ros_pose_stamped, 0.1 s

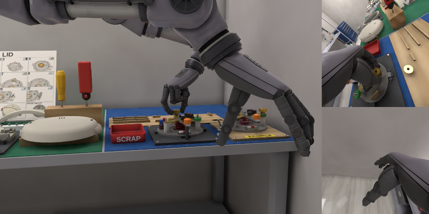R 622 -8 113, 0 0 -100, 100 0 0, 96, tips 15 -12 123, 26 105 124, 5 106 125, -16 106 122, -40 102 103. L 351 505 60, 0 0 -100, 73 68 0, 29, tips 15 -25 124, 22 -69 126, 5 -69 125, -11 -40 66, -27 -38 60. Base. Camera 627 -523 253, -30 94 -17, 95 30 -1
right_pose: {position: {x: 0.6225, y: -0.0082, z: 0.1130}, orientation: {x: 0.707, y: 0.707, z: 0.000, w: 0.000}}
right_gripper: {position: 0.0960}
right_thumb: {thumb_x: 0.0150, thumb_y: -0.0120, thumb_z: 0.1231}
right_index: {index_x: 0.0259, index_y: 0.1054, index_z: 0.1244}
right_middle: {middle_x: 0.0050, middle_y: 0.1063, middle_z: 0.1253}
right_ring: {ring_x: -0.0161, ring_y: 0.1062, ring_z: 0.1217}
right_little: {little_x: -0.0397, little_y: 0.1020, little_z: 0.1032}
left_pose: {position: {x: 0.3507, y: 0.5049, z: 0.0605}, orientation: {x: 0.400, y: 0.917, z: -0.001, w: 0.001}}
left_gripper: {position: 0.0289}
left_thumb: {thumb_x: 0.0153, thumb_y: -0.0248, thumb_z: 0.1240}
left_index: {index_x: 0.0224, index_y: -0.0689, index_z: 0.1257}
left_middle: {middle_x: 0.0050, middle_y: -0.0685, middle_z: 0.1251}
left_ring: {ring_x: -0.0113, ring_y: -0.0401, ring_z: 0.0658}
left_little: {little_x: -0.0270, little_y: -0.0376, little_z: 0.0596}
base: {forward: 0.0000, left: 0.0000, turn_left: 0.000}

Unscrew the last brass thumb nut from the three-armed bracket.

right_pose: {position: {x: 0.6224, y: -0.0083, z: 0.1130}, orientation: {x: 0.707, y: 0.707, z: 0.000, w: 0.000}}
left_pose: {position: {x: 0.3507, y: 0.5049, z: 0.0607}, orientation: {x: 0.400, y: 0.917, z: 0.000, w: 0.000}}
left_gripper: {position: 0.0275}
left_thumb: {thumb_x: 0.0152, thumb_y: -0.0248, thumb_z: 0.1240}
left_index: {index_x: 0.0224, index_y: -0.0659, index_z: 0.1247}
left_middle: {middle_x: 0.0050, middle_y: -0.0682, middle_z: 0.1258}
left_ring: {ring_x: -0.0115, ring_y: -0.0401, ring_z: 0.0659}
left_little: {little_x: -0.0273, little_y: -0.0375, little_z: 0.0597}
